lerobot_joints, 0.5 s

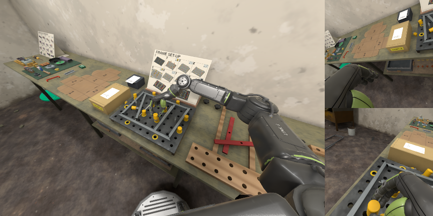R joints 75 35 -78 81 113 -60 -14, 496 -49 950, -38 27 -88, 53 85 2, 17, tips 15 30 124, 23 64 126, 6 60 125, -11 42 56, -22 42 51. L joints 74 108 -35 120 104 -86 20, 302 431 1178, 0 0 -100, -100 0 0, 96, tips 15 12 123, 21 -106 124, 4 -106 125, -13 -107 122, -28 -104 102. Torso joints 419. Base. Head -10 45. Camera 102 -13 1390, 70 -12 -71, -18 -98 0
{"right_j1.pos": 74.8, "right_j2.pos": 35.4, "right_j3.pos": -77.6, "right_j4.pos": 81.1, "right_j5.pos": 113.0, "right_j6.pos": -60.2, "right_j7.pos": -13.7, "right_grip.pos": 18, "right_thumb_x.pos": 14.7, "right_thumb_y.pos": 30.1, "right_thumb_z.pos": 124.2, "right_index_x.pos": 23.3, "right_index_y.pos": 63.7, "right_index_z.pos": 126.0, "right_middle_x.pos": 5.7, "right_middle_y.pos": 60.2, "right_middle_z.pos": 124.8, "right_ring_x.pos": -10.5, "right_ring_y.pos": 42.4, "right_ring_z.pos": 55.9, "right_little_x.pos": -22.0, "right_little_y.pos": 42.1, "right_little_z.pos": 50.8, "left_j1.pos": 74.1, "left_j2.pos": 107.6, "left_j3.pos": -34.5, "left_j4.pos": 120.5, "left_j5.pos": 103.9, "left_j6.pos": -86.2, "left_j7.pos": 19.7, "left_grip.pos": 100, "left_thumb_x.pos": 15.1, "left_thumb_y.pos": 12.0, "left_thumb_z.pos": 123.1, "left_index_x.pos": 21.1, "left_index_y.pos": -105.7, "left_index_z.pos": 124.2, "left_middle_x.pos": 4.0, "left_middle_y.pos": -106.2, "left_middle_z.pos": 125.3, "left_ring_x.pos": -12.5, "left_ring_y.pos": -106.9, "left_ring_z.pos": 121.5, "left_little_x.pos": -28.1, "left_little_y.pos": -104.4, "left_little_z.pos": 102.2, "t1.pos": 418.6, "forward.pos": 0.0, "left.pos": 0.0, "turn_left.pos": 0.0, "pan.pos": -10.1, "tilt.pos": 44.9}

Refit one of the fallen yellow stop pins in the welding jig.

{"right_j1.pos": 71.8, "right_j2.pos": 40.3, "right_j3.pos": -80.1, "right_j4.pos": 97.7, "right_j5.pos": 109.7, "right_j6.pos": -55.0, "right_j7.pos": -11.2, "right_grip.pos": 2, "right_thumb_x.pos": 17.0, "right_thumb_y.pos": 47.3, "right_thumb_z.pos": 119.2, "right_index_x.pos": 22.4, "right_index_y.pos": 52.2, "right_index_z.pos": 122.7, "right_middle_x.pos": 6.2, "right_middle_y.pos": 54.7, "right_middle_z.pos": 122.7, "right_ring_x.pos": -10.6, "right_ring_y.pos": 42.3, "right_ring_z.pos": 55.7, "right_little_x.pos": -21.5, "right_little_y.pos": 42.1, "right_little_z.pos": 50.6, "left_j1.pos": 74.0, "left_j2.pos": 107.5, "left_j3.pos": -34.6, "left_j4.pos": 120.4, "left_j5.pos": 103.8, "left_j6.pos": -86.2, "left_j7.pos": 19.6, "left_grip.pos": 100, "left_thumb_x.pos": 15.0, "left_thumb_y.pos": 12.0, "left_thumb_z.pos": 123.1, "left_index_x.pos": 21.1, "left_index_y.pos": -105.6, "left_index_z.pos": 124.2, "left_middle_x.pos": 4.0, "left_middle_y.pos": -106.2, "left_middle_z.pos": 125.3, "left_ring_x.pos": -12.6, "left_ring_y.pos": -106.9, "left_ring_z.pos": 121.5, "left_little_x.pos": -28.2, "left_little_y.pos": -104.3, "left_little_z.pos": 102.2, "t1.pos": 418.8, "forward.pos": 0.1, "left.pos": 0.0, "turn_left.pos": 0.0, "pan.pos": -10.0, "tilt.pos": 44.9}
